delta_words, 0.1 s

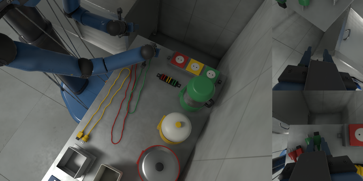R 65 1101 641, 19 83 53, 95 -1 -33, 24. L -54 1048 771, 40 73 56, -92 31 25, 42. Base. Camera 1174, -3 94 33, 100 4 0

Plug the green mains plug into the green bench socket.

R right 3 up 3 near 2 cw 3 close 14 L right 0 B500500500
